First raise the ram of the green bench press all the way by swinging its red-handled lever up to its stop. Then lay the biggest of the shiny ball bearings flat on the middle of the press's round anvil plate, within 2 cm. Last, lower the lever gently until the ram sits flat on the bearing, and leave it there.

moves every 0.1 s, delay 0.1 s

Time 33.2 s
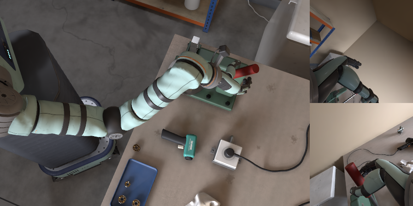C571 R561702344558546568552543426036t513514605i518563605m503564605e471722313 L452610397566497425425487435081t513510603i518411604m503411605e385639477

Rt500511500m500489500
Rt500507500i500496500m500499500
Rt500505498i499496498m500498498
Rt501512495i499492496m500496497
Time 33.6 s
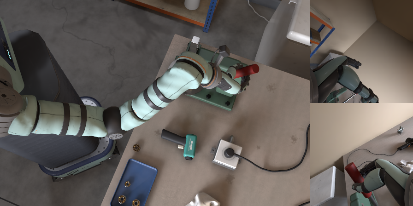C571 R561702344558546568552543426020t513522606i518554606m503555607e471722313 L452610397566497425425487435081t513510603i518411604m503411605e385639477

Rt501517493i499489495m501494497
Ri500489496
R497498499t501517495i500489497m500493498
R495497499500499499500
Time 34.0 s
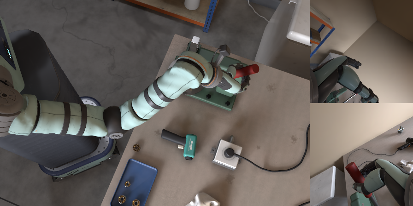C571 R561702344558546568552543426017t513524604i517553605m504555605e471722313 L452610397566497425425487435081t513510603i518411604m503411605e385639477

R485492504499497494500e492511508
R474486508497496488500e485520511
R466484511496494485500e482524506
R461484514496493483500
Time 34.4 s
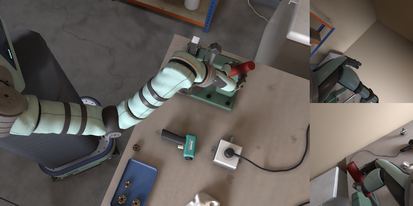C571 R557700346559542569558537427017t514524604i518553605m503555606e468727315 L453610397566497425425487435081t513510603i518411604m503411605e385639477

R459486514496493483500
R460489514495493483500
R461493514494492483500
R461496513494492483500
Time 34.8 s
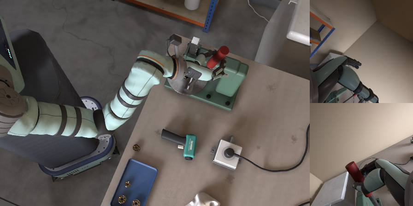C571 R541694352562532572572515432016t514525604i518553605m503555606e458738315 L452610397566497425425487435081t513510603i518411604m503411605e385639477

R461498513494492484500e473522488
R461501513493492484500t499514495i499489496m501492497
R460504513492491484500
R461506512492492484500
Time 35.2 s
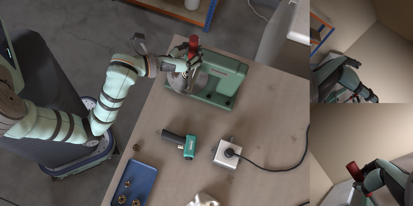C571 R525694359560524576579490440015t515525604i518552605m503554605e447747311 L452610398566497425425487435081t513510603i518411604m503411605e385639477

R462509511492492484500e469516480
R462511511492492485500e469513477
R463514510491492485500e467511478
R465516509490492485500e466509479
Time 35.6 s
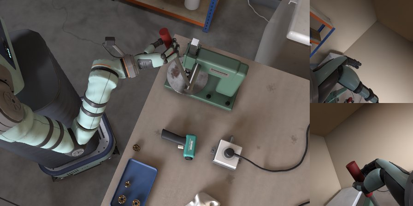C571 R509698365557519580580464452014t514525604i518551605m504554605e433754304 L452610398566497425425487435081t513510603i518411604m503411605e385639477

R465519509490492485500
R466521508490493485500t498514495
R469523507490493486500
R470525506489493486500
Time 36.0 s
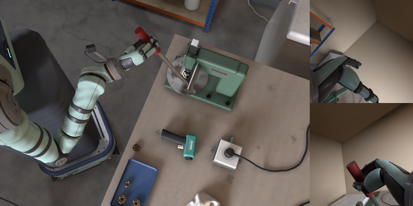C571 R495706371553519583573440467013t514526604i518550605m504553605e418758296 L452610398566497425425487435081t513510603i518411604m503411605e385639477

R471527504488494486500
R473528504488494486500
R475530503488494486500
R477532502488495486500
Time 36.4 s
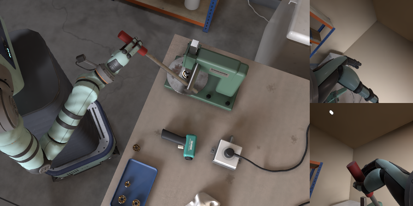C571 R483718376551522583560421484013t514526604i518550604m504553605e405758290 L452610398566497425425487435081t513510603i518411604m503411605e385639477

R479534501487496486500
R481535501486496487500e472498506
R483536500486496487500e478497505
R485537498487497487500e481497506
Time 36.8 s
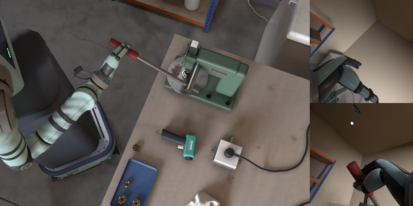C571 R475733379551526582541409503013t514526604i518550604m504553605e391758294 L451610398566497425425487435081t513510603i518411604m503411605e385639477

R488537497487498487500e485498507
R490538496486498487500
R493538495485498487500
R495539495485499487500
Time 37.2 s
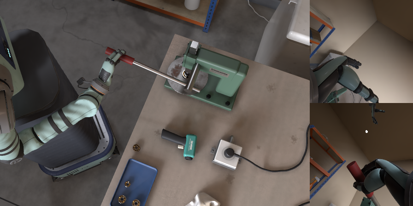C571 R471750381555531578521405522013t513526604i518550605m504553605e384757299 L452610398566497425425487435081t513510603i518411604m503411605e385639477

R498539494486500487500
R500538493486501487500e504501505
R502538492486501487500e510502497
R505538491486501487500t498512496m500493497e513503497
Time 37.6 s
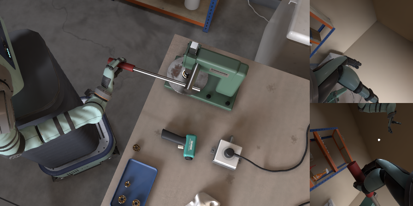C571 R471768381562533571502409541012t513527603i518550605m504553605e384758303 L452610398566497425425487435081t513510603i518411604m503411605e385639477

R507537489486502487500e512503503
R509537489486503487500e514502503
R511534488487504488500e516502501
R511530488488504489500e516502501
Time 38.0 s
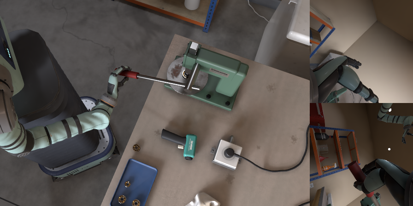C571 R476784379570533563485420558011t513528603i518551605m504553605e391759305 L452610398566497425425487435081t513510603i518411604m503411605e385639477

R511525488489503490500t499509497m500492496
R510521488491503492500
R507516490493502494500
R505511491495502495500e508500498
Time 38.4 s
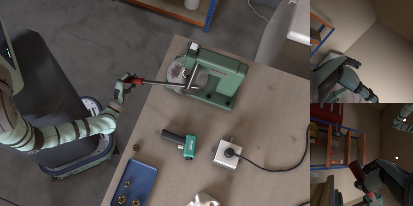C571 R482796376578529555476433570010t513529603i518551605m503554605e398760308 L452610398566497425425487435081t513510603i518411604m503411605e385639477

R502506491
hold
hold
hold
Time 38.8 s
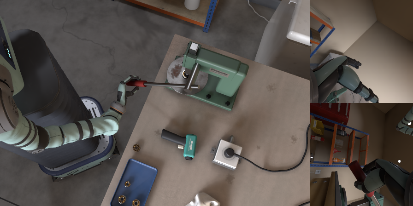C571 R484799376580528553474437573010t512529603i518551605m503554605e401760308 L452610398566497425425487435081t513510603i518411604m503411605e385639477

R498500493499500500500
R499502493498501499500
R500503492498501498500
R500503492499501498500
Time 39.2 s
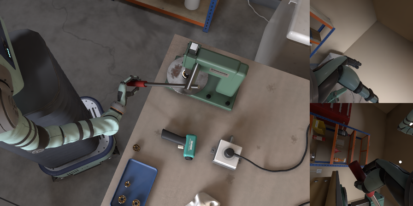C571 R484800375581528552473438574010t512529603i518551605m503554605e402760308 L452610398566497425425487435081t513510603i518411604m503411605e385639477

R501504492499501499500t500508497
R501504492498501499500
R500503492498501498500
R500503492499501498500
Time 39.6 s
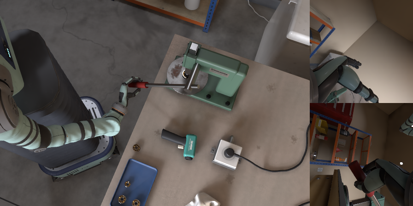C571 R486802375582527551472441576010t513529603i518551605m503554605e403760309 L452610398566497425425487435081t513510603i518411604m503411605e385639477

R501504492499501498500
R501504492498501498500e501500506
R500503492498501499500e499500508
R501504492498501499500t500506498i499489496m501491496e501499507
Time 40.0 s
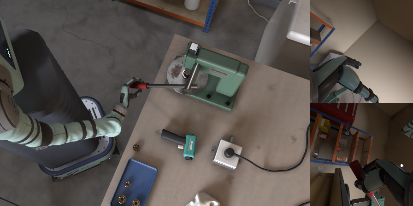C571 R487803374583525549471443577009t513531602i518551605m503554605e405760311 L451610398566497425425487435081t513510603i518411604m503411605e385639477

R500499498500500500500t500504499e501500500
Rm500490496
Ri500491497m500493497
Rt501505499
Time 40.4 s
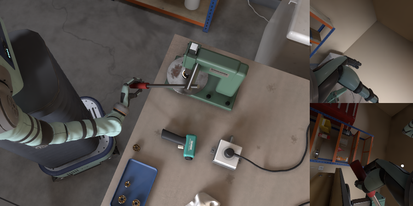C571 R487803375583525549471444578006t513531602i517549604m504551604e405760312 L452610398566497425425487435081t513510603i518411604m503411605e385639477

hold
Rt500505498
R499499498
hold
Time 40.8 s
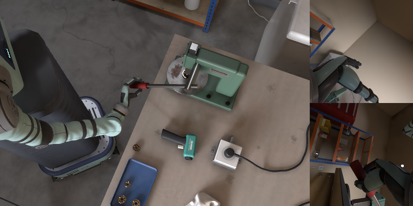C571 R487803375583525549471444578006t513531603i518549604m504551604e405760312 L451610398566497425425487435081t513510603i518411604m503411605e385639477

Rt500507498i499491498m500493497
Ri499492498
hold
R499499497t500504499i500495499m500497499
Rt500501500i500500499m500501500
Rt500499500i500501500
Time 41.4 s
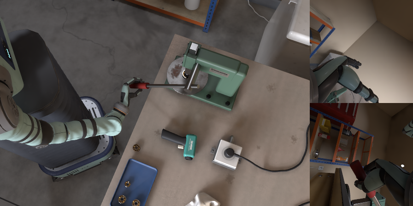C571 R487803375583525549471444578006t513531603i518548605m504549604e405760313 L451610398566497425425487435081t513510603i518411604m503411605e385639477

Rt500499500i500501500m500502500
Rt500498500i500501500m500502500
Rt500497500i500502500m500502500
Rt500490501i500509500m500509500
Rt500484501i500518500m500515500
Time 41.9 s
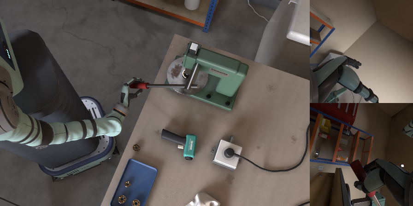C571 R487803375583525549471444578012t513528603i518552605m504553605e405760312 L452610397566497425425487435081t513510603i518411604m503411605e385640477

Rt500480501i500521500m500519500
Ri500514500m500513500
Rt500491500i500506500
hold
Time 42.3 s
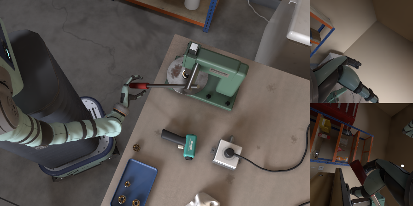C571 R487803374583525549471444577050t513509604i518572605m504572605e405760312 L451610397566497425425487435081t513510603i518411604m503411605e385640477

Rt500498500
hold
R495496496
R486493488e483501486
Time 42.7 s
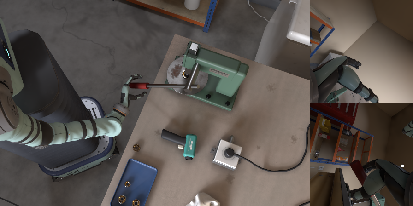C571 R487803374583525549471444577056t513505604i518574605m504574605e405760312 L452610397566497425425487435081t513510603i518411604m503411605e385640477

R480489479e475500477
R479481471e469498476
R482477467
R488477467
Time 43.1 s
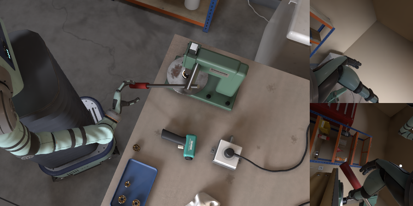C571 R480797364583526549472444578056t513505604i518574605m504574605e395760304 L452610397566497425425487435081t513510603i518411604m503411605e385640477

R492479471
R495482475
R497486481
hold
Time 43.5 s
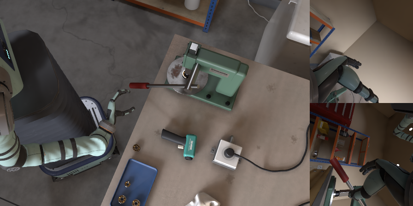C571 R476789352583526549471444578056t513505604i518574605m504574605e386757294 L451610397566497425425487435081t513510603i518411604m503411605e385640477

R500497498
hold
hold
R499499500
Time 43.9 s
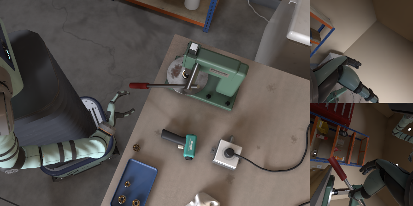C571 R477788351583525549471444577056t513505604i518574605m504574605e386757292 L451610397566497425425487435081t513510603i518411604m503411605e385640477

hold
hold
hold
hold
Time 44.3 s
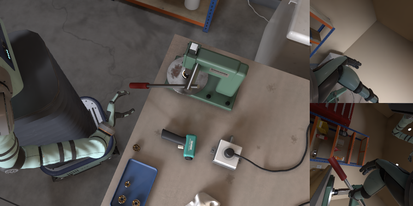C571 R476788351583525549471444577056t513505604i518574605m504574605e386757292 L451610397566497425425487435081t513510603i518411604m503411605e385640477

hold
hold
hold
hold
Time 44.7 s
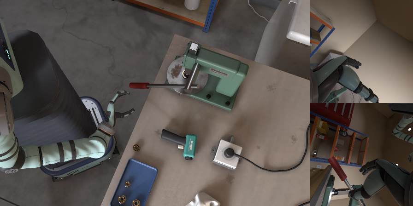C571 R476788351583525549471444577056t513505604i518574605m504574605e386757292 L451610397566497425425487435081t513510603i518411604m503411605e385640477

done
